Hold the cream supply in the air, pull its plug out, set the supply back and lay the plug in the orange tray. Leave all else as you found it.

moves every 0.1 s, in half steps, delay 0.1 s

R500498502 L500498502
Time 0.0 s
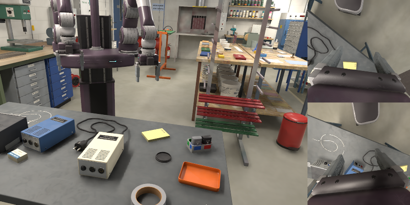C521 R398567520500600499594500534094e379457560 L493579525500600501594500534094e476468566

B502502500
B506506499
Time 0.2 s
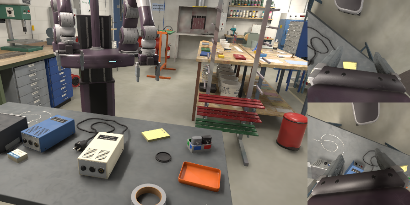C521 R398567520500600500594500534094e379457560 L493579525500600501594500534094e476468566

B512511498
B519517497
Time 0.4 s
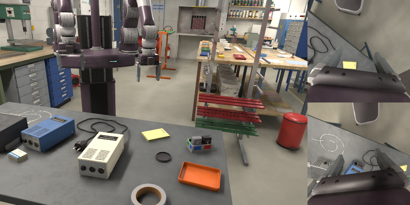C521 R400567519501600499594500533094e380457559 L494579524500600500594500534094e478468566

B525522496
B531527495
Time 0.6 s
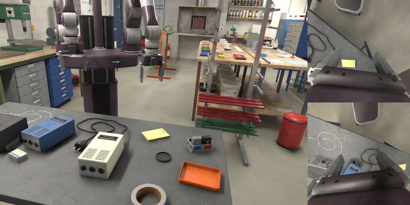C521 R405567516501600499594500533094e384457557 L499579521500600500594500534094e482468563

B536531494
B540535494
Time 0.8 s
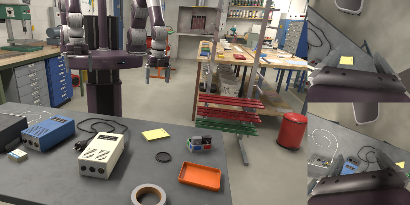C521 R413567511500600499595500532094e392457553 L507579515500600501594500533094e489468558

B544540493
B547542493
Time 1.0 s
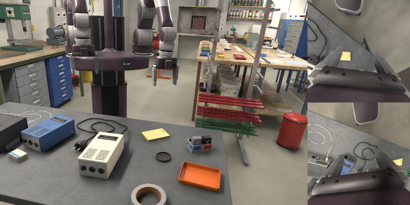C521 R422567505501600499595500531094e401457547 L517579508500600501595500532094e499468552

B550544492
R502500500 B551545492
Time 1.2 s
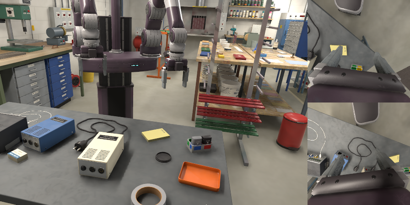C521 R434567499500600499595500530094e413457541 L529579500500600501595500531094e511468544

B553546492
B553546492
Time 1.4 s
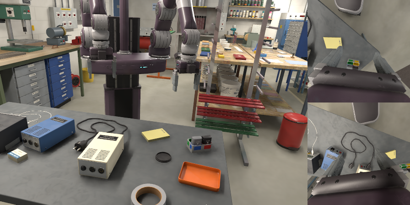C521 R443567493500600499596500529094e425457534 L538579494500600501595500530094e523468536

B551546492
B549544492
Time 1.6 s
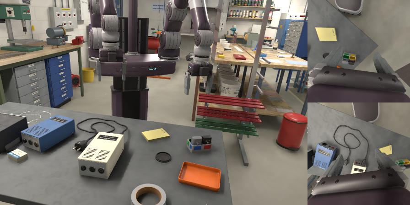C521 R458567483500600500596500528094e438457526 L553579482500600501596500529094e536468527

B547541492
B545539493
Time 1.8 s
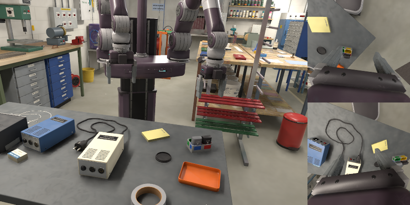C521 R470567475500600500596500526094e450457519 L565579474499600501596500527094e548468518

B541536494
B537533494
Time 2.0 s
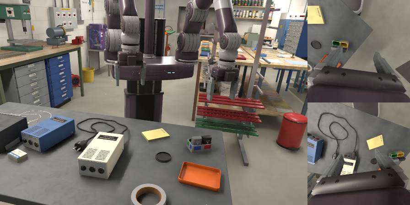C521 R479567469500600499597500526094e460457512 L574579466499600501596500526094e558468510

B530527495
B525522496
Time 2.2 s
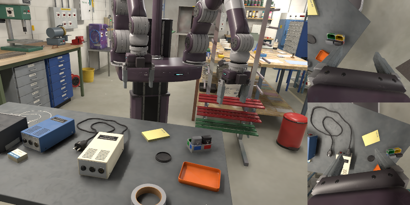C521 R487567463500600500597500525094e469457506 L582579459499600501597500526094e567468504

B520517497
B514512498
